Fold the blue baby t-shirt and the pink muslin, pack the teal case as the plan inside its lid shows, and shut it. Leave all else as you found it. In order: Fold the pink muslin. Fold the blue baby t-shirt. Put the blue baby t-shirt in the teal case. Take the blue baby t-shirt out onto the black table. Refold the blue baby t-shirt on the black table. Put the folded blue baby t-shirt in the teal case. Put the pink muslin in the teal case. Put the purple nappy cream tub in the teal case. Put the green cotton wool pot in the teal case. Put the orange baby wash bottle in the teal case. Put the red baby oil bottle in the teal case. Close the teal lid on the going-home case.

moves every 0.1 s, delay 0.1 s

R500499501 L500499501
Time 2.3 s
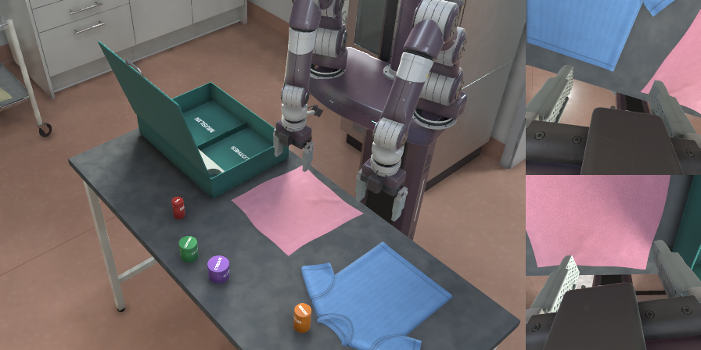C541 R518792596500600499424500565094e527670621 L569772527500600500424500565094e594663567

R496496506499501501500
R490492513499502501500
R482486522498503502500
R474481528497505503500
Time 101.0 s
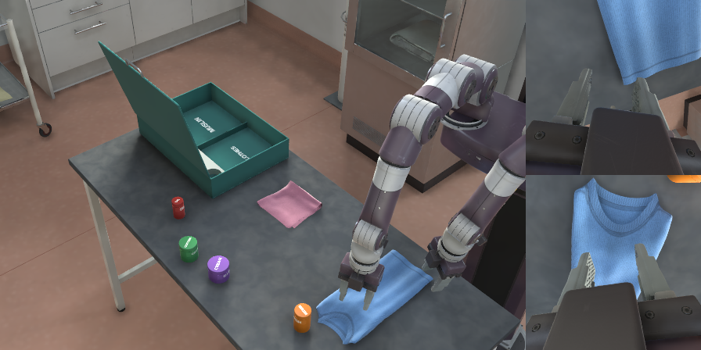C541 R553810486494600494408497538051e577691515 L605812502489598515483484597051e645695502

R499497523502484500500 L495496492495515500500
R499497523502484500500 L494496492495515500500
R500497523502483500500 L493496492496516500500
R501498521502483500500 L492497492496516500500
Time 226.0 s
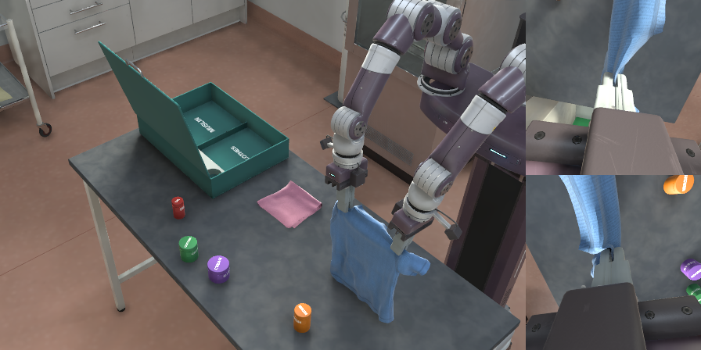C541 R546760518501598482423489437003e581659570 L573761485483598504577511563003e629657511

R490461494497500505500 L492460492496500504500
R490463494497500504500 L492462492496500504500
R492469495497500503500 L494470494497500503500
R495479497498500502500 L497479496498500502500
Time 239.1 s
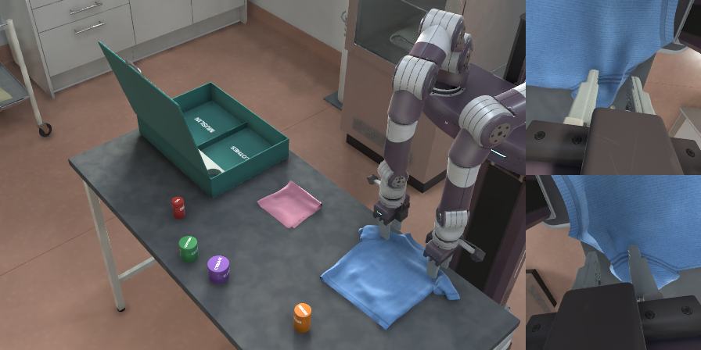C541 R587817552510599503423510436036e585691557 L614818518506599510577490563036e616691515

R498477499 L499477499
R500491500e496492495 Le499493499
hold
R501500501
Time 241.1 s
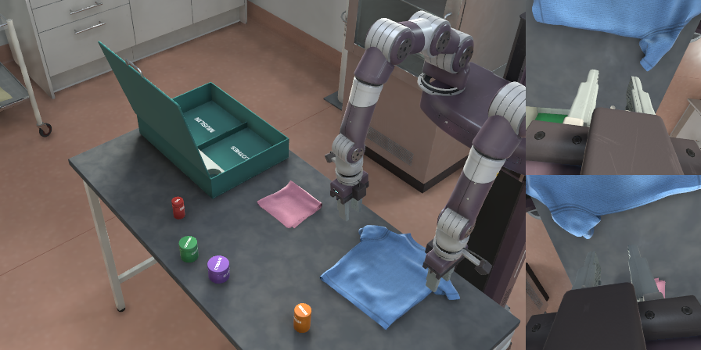C541 R556796547510599501423509437036e569675566 L604798489504599509577491563036e622675499

B500500501
B500504510
B501511527
B502518544
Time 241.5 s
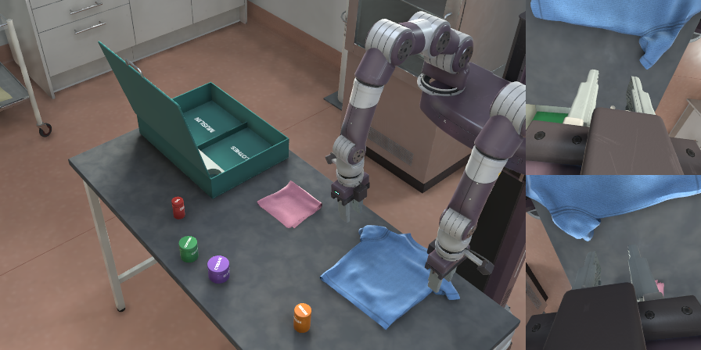C541 R558797542511599501426509434036e571675561 L608798486504600509575491566036e627675496

R504499497501500501500 B502523556
B502526563
B502525562
B502522554
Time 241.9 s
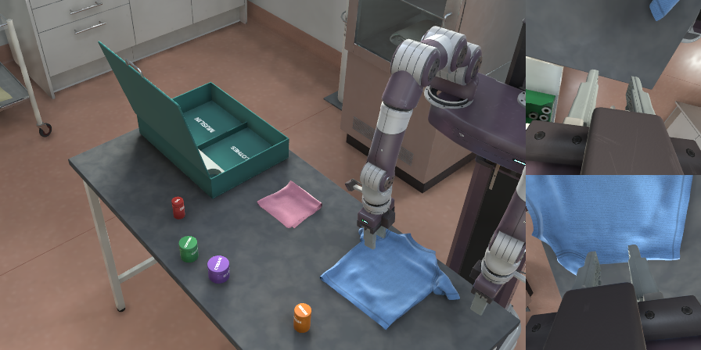C541 R574797516509599504438509422036e584675537 L633798469502599510562491578036e649675483

B501516540
R498499503 B500508521
hold
hold
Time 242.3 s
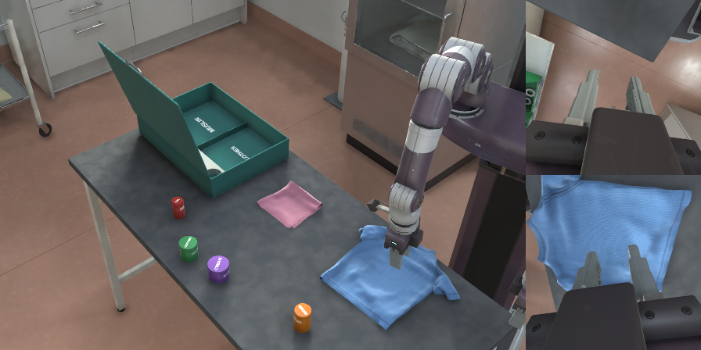C541 R583796506509600504444509418036e590675528 L645798464501599510556491582036e659675479

hold
hold
hold
hold
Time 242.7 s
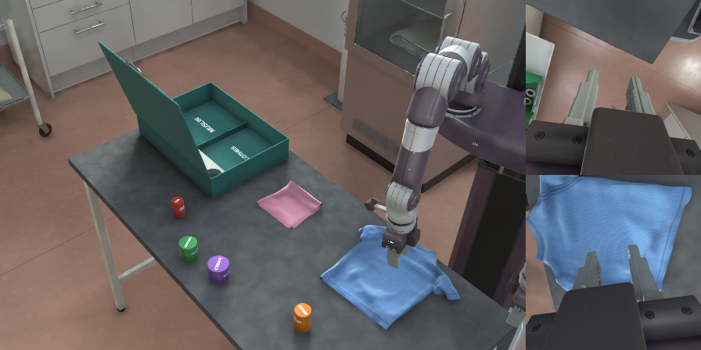C541 R582797506509599504444509418036e590675528 L644798464501599510556491582036e659675479

hold
hold
R499501499500504500500 L498500504500497500500
R499502497500508501500 L497502507500494499500
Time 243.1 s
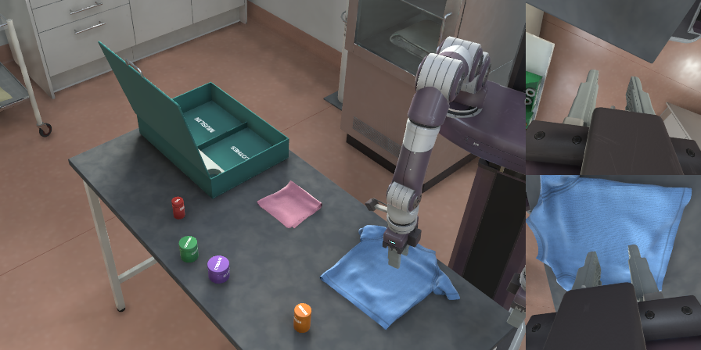C541 R582797506509599504442509419036e590676528 L644798465501599510555491583036e659675479

R499503495500512501500 L495504510499492499500
R498504494500515501500 L494504512499490499500
R498505493500517501500 L493504514499489499500
R498504493499517501500 L493505514499488499500
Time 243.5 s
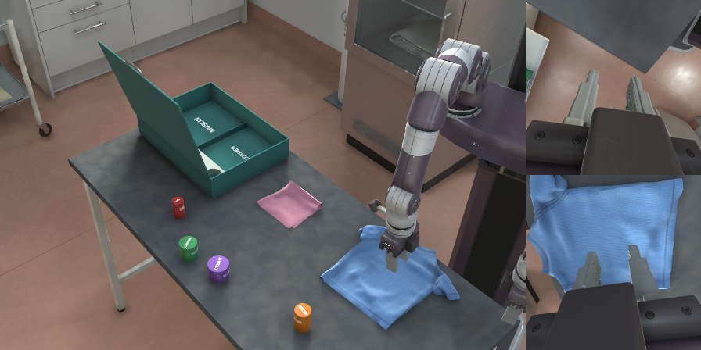C541 R581799503509600503427508433036e590678527 L641800469501600509543491590036e655676481

R498504493499516501500 L493505514499488499500
R498505493500516501500 L494505514499489499500
R498505493500517501500 L493504513499489499500
R497504493500517501500 L493504513500488499500
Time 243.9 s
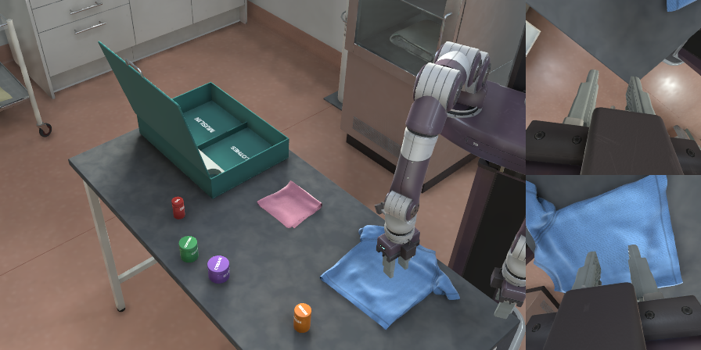C541 R580801500508600500412507452036e589681526 L638802475502600508527492596036e651677485

R498504493500517501500 L493505514500488500500
R498504493499516501497 L493505514499489500500
R498505493499516502500 L493505513499489499500
R498505493500517501500 L493504513499489499500
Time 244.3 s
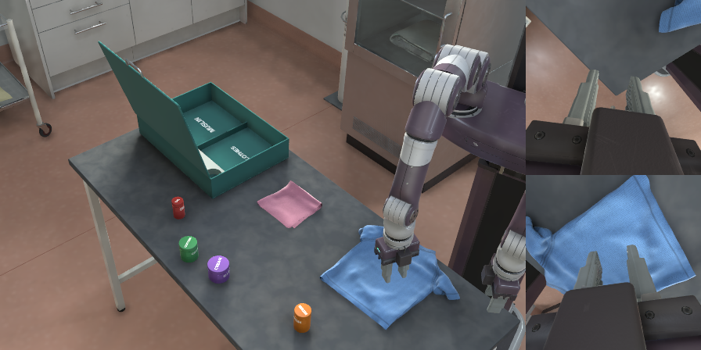C541 R579803497506600498403505475033e589683524 L635805480502600507510493599036e647679488

R498505493500517501500 L493505514499488499500
R497504493500517501500 L493505514500488499500
R497504493500516501500 L494505513500489499500
R498504493500516501500 L493504513499489499500
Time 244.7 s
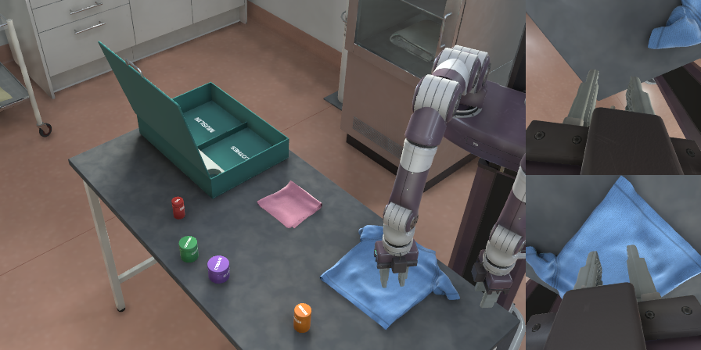C541 R577806493505600497400505500033e590686523 L632807485503600506492494600036e643681492

R498505494500516502500 L493504513499489499500
R497504493499517502500 L493504514499488499500
R498504493499517501500 L494505514500488499500
R498505493500516501500 L494505513500489499497
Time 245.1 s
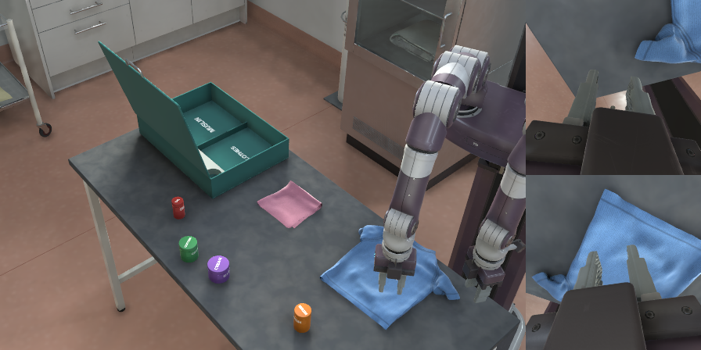C541 R576808490502600496403503524033e590689522 L628809491504600505475496597036e639683496

R498505493500516501500 L493505513499489499497
R498504493500517501500 L493504513499489499500
R498504494500517501500 L494504514499489499500
R498504493499517502500 L494505514499488500500
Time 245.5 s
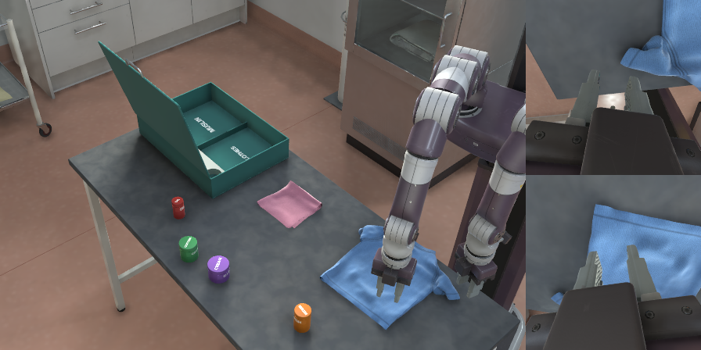C541 R575810487500600496412502547033e590692521 L625812496505600505460498591033e636685501

R498505493500516502500 L493505513499488500500
R497504493500516501500 L493504513500489499500
R498504494500517501500 L493504513500489499500
R498504494499516501500 L494505513499489499500
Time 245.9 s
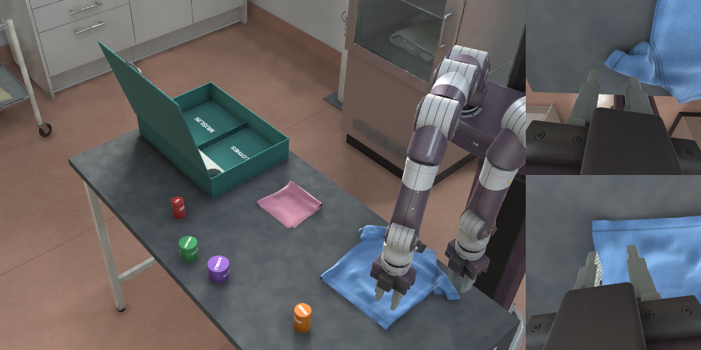C541 R573813484498600497426500568033e591696519 L622814502505600504444499583033e633688505

R499503495499513501500 L495504511499491499500
R499502497500509501500 L497502508500494500500
L499500504500497500500
R501500499500501500500
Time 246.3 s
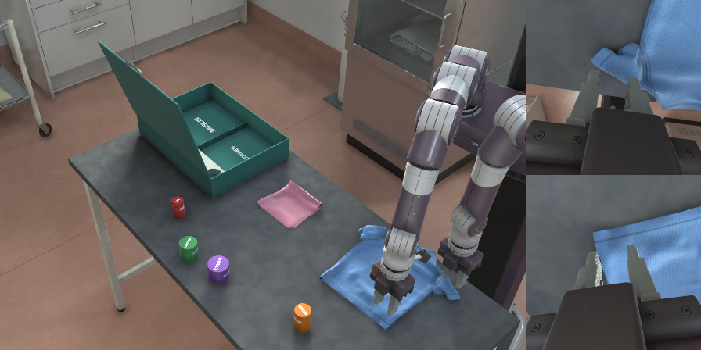C541 R573814482496600497436500577033e592698519 L620815505506600504437501577033e631689508

hold
R501499501
hold
hold
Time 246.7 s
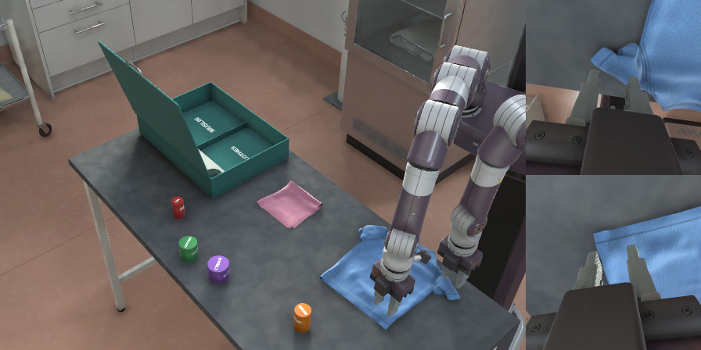C541 R573814482496600497436500577033e591698519 L620815505506600504437501577033e631689508

hold
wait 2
R501504500 L501504500501500500500
R500508500 L500508499501500499500
R500513499 L500513499501500498500
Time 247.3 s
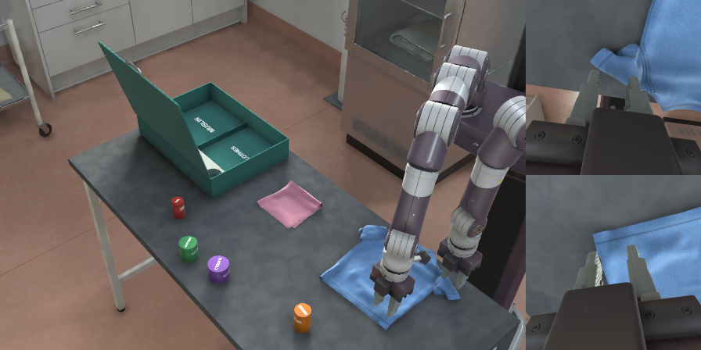C541 R573816482497600497436500577033e591700519 L620817505507600505437500577033e631691508

R499516498500500499500 L499516499502500498500
R500519499 L500518500502500498500
R500518500 L500517500
R501514500500500500500 L501514500
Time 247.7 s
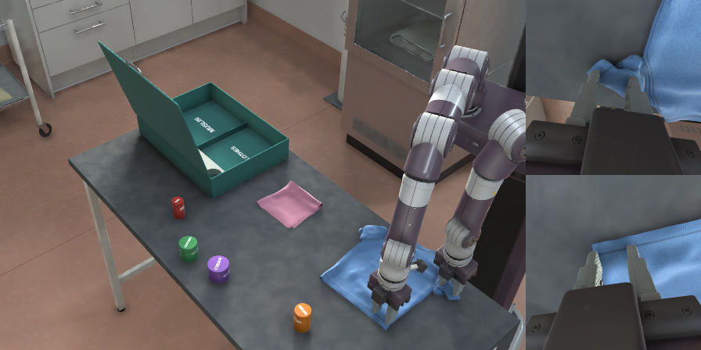C541 R572824481498600497436500577033e591709518 L620825504510599507437500577033e630699507

R501509501500500500497 L501509501500500500500
hold
R501501501 L501501501
hold
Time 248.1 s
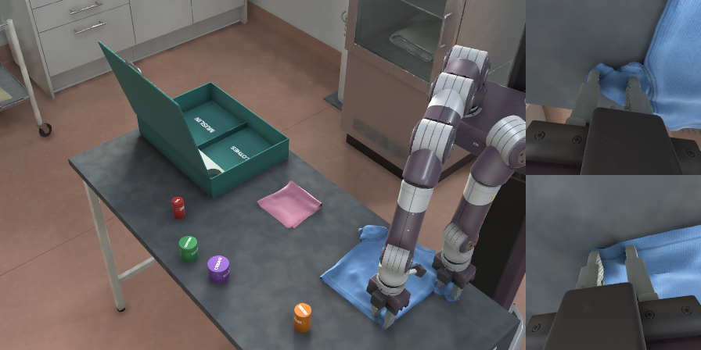C541 R572826482498600498436500577030e591711518 L620827504510599507437500577033e630701507

L501501500
hold
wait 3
R501501500500500500497 L501501501500500500496
hold
